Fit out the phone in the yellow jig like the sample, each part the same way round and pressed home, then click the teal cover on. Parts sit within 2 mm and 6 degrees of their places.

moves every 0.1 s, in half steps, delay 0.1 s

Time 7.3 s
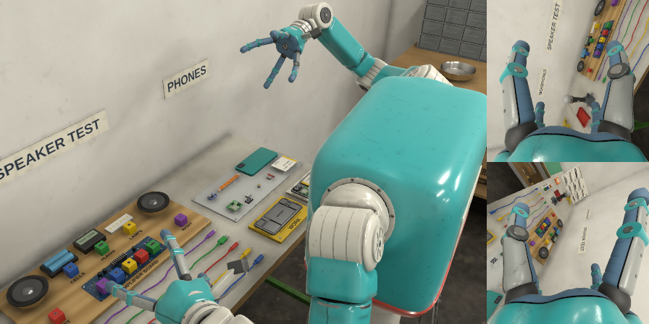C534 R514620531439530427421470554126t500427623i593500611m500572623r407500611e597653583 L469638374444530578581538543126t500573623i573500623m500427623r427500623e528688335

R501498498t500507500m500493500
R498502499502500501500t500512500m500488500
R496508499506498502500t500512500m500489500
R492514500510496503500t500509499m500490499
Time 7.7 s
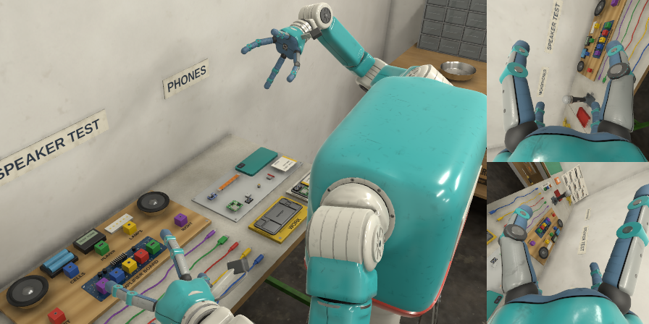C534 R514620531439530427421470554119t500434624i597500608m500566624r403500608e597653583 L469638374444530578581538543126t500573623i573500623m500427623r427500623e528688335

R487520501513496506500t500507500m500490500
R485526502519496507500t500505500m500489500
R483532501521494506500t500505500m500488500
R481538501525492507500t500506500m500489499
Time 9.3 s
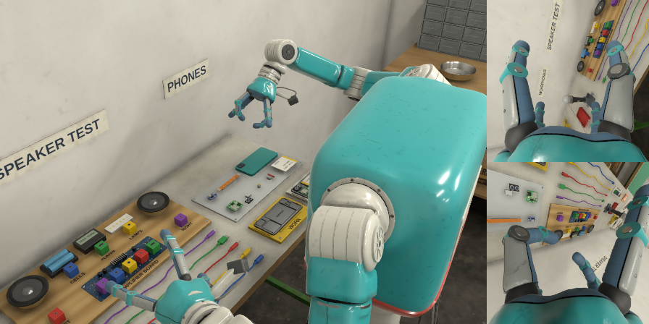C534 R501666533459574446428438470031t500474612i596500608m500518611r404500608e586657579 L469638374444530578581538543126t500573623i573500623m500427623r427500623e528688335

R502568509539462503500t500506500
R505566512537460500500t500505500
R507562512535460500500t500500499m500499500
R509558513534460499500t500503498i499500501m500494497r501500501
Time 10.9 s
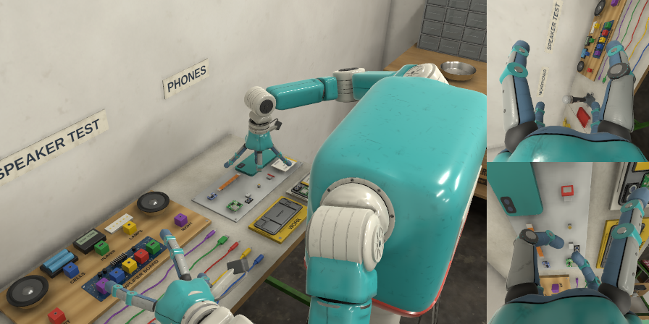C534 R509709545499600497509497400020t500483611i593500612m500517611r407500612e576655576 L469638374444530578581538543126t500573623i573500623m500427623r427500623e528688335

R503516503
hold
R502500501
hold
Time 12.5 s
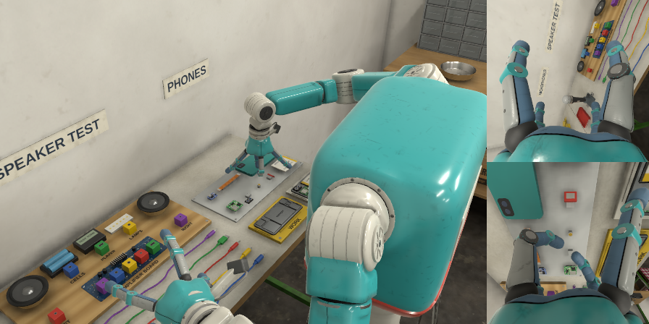C534 R510713546500600500514500401020t500483611i593500612m500517611r407500612e576657576 L469638374444530578581538543126t500573623i573500623m500427623r427500623e528688335

R503528490
R502522494
R501518498
R500516500
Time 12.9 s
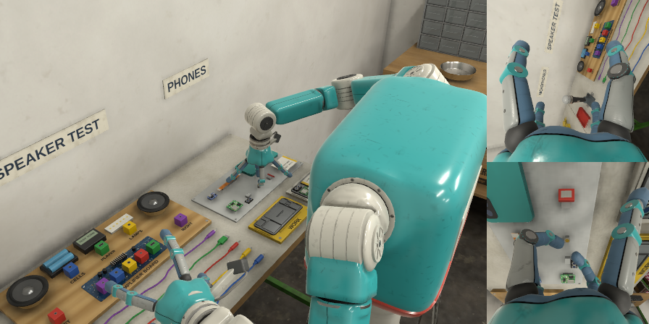C534 R510720544500600500514500401020t500483611i593500612m500517611r407500612e576660574 L469638374444530578581538543126t500573623i573500623m500427623r427500623e528688335

R500516500
R502514501
R502508499
R501502498
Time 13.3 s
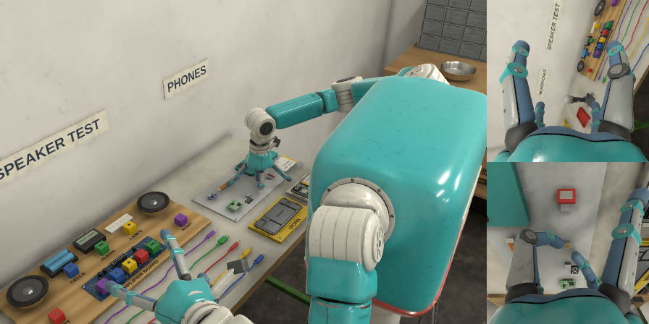C534 R510724544500600500514500401020t500483611i593500612m500517611r407500612e576662573 L469638374444530578581538543126t500573623i573500623m500427623r427500623e528688335

hold
hold
Rt500503500m500497500
Rt500505500m500495500
Rt500505500
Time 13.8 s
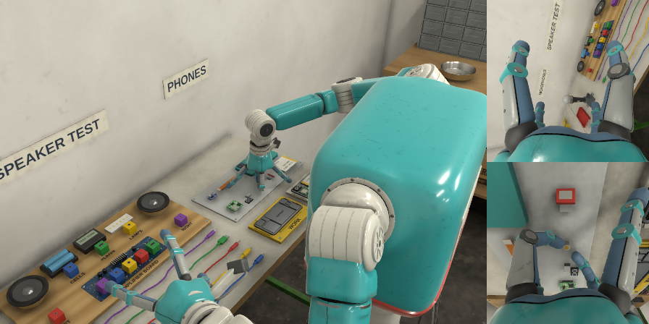C534 R510724544500600500514500401019t500484611i593500612m500516611r407500612e576662573 L469638374444530578581538543126t500573623i573500623m500427623r427500623e528688335

Rt500505500m500495500
Rt500505500m500495500
Rt500505500m500495500
Rt500505500m500495500
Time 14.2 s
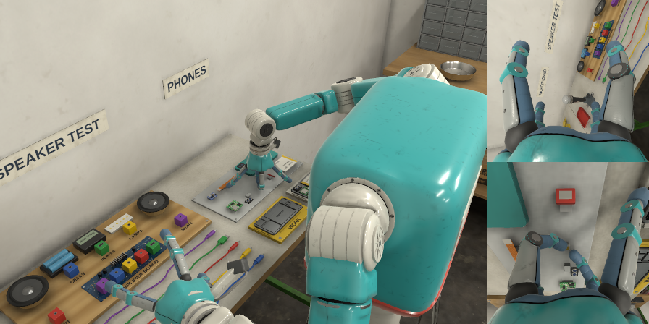C534 R510724544500600500514500401007t500490611i593500612m500511611r407500612e576662573 L469638374444530578581538543126t500573623i573500623m500427623r427500623e528688335

Rt500501499m500499499
Rt500503497i502500498m500495496r498500498
Rt500503496i499500501m500493494r501500501
Rt500504497i497500502r503500502
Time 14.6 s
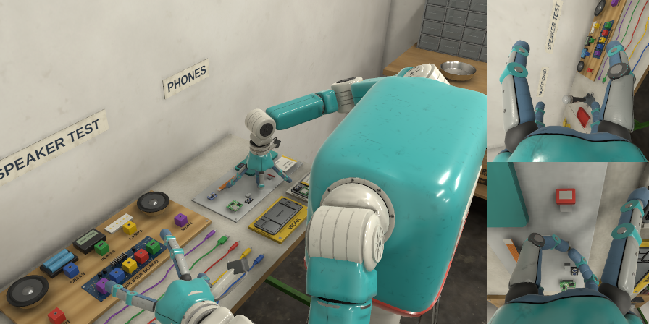C534 R510724544500600500514500401004t500492612i592500612m500510612r408500612e576662573 L469638374444530578581538543126t500573623i573500623m500427623r427500623e528688335

R500498500i497500502r503500502
Ri497500502m500493496r503500502
Ri495500504r505500504
hold
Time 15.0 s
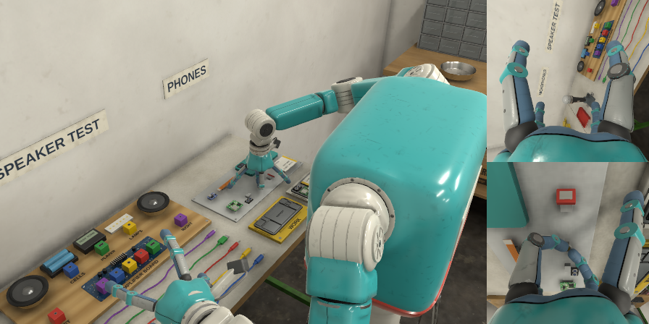C534 R510724544500600500514500401004t500492612i589500614m500510611r411500614e576662573 L469638374444530578581538543126t500573623i573500623m500427623r427500623e528688335

hold
R502490501i499500500r501500500
R502482499
R512476487500506500500
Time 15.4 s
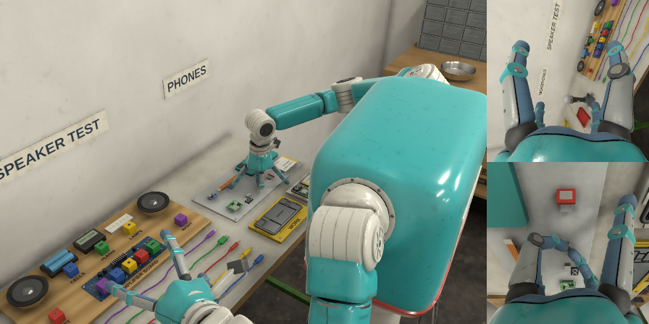C534 R510724544500600500514500401004t500491612i585500618m500509612r415500618e576662573 L469638374444530578581538543126t500573623i573500623m500427623r427500623e528688335

R527474472500514500500
R546480455501530498500
R559488440500544500500
R566496429500552500500
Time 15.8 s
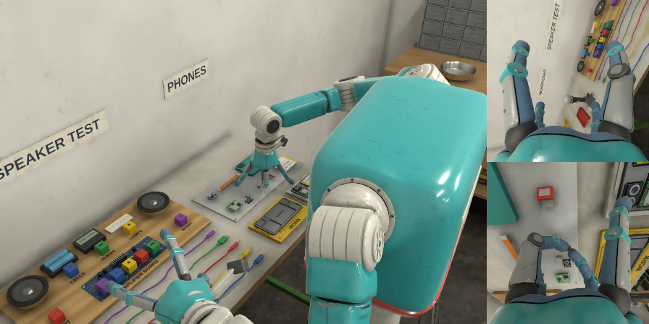C534 R515719538500600500503500400004t500491612i582500619m500509612r418500619e578662574 L469638374444530578581538543126t500573623i573500623m500427623r427500623e528688335

R565504431500552500500
R556514443500540500500
R538518461500526500500
R521512479
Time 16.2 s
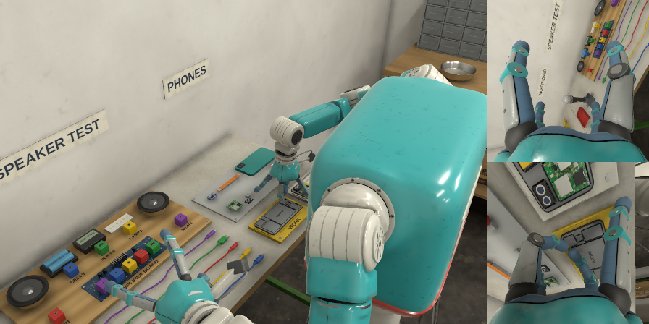C534 R529720525500600500468500405004t500491612i582500619m500509612r418500619e584670572 L469638374444530578581538543126t500573623i573500623m500427623r427500623e528688335

R508504492498504499500
hold
R499498502
hold
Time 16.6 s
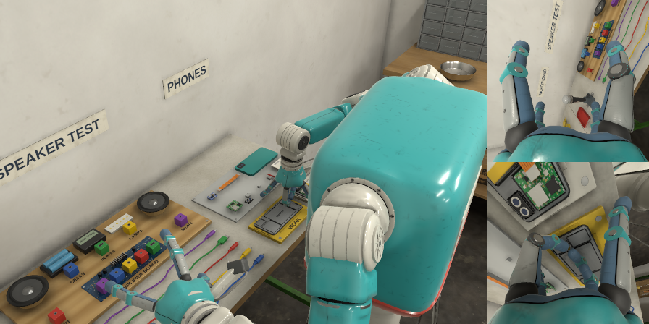C534 R531722522500600500463500407004t500491612i582500619m500509612r418500619e585672571 L469638374444530578581538543126t500573623i573500623m500427623r427500623e528688335

hold
R498500501
R497502503
R498504501
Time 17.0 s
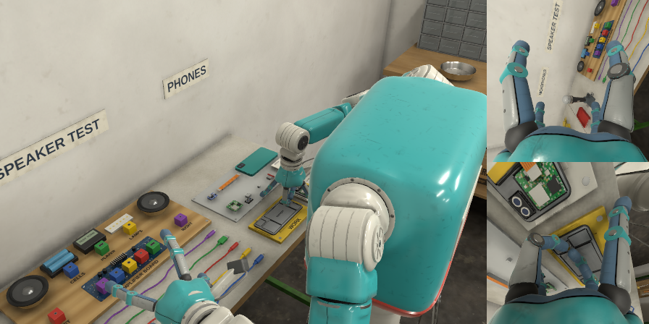C534 R531722522500600499463500407004t500491612i582500619m500509612r418500619e585672571 L469638374444530578581538543126t500573623i573500623m500427623r427500623e528688335

R500506500
R502508499
R502508499
R500506500
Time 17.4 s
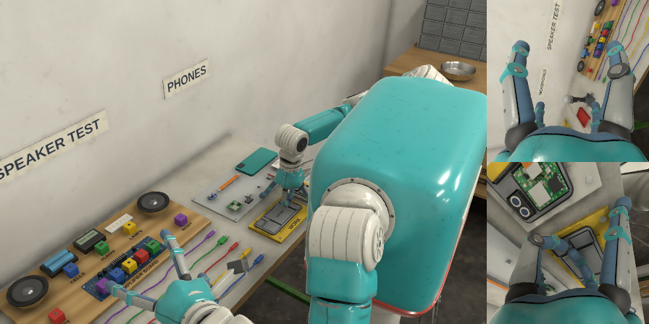C534 R531724522500600500463500407004t500492612i582500619m500509612r418500619e585672570 L469638374444530578581538543126t500573623i573500623m500427623r427500623e528688335

hold
R500500500
R500496500t500504498m500495497
Rt500501499i501500499m500498499r499500499
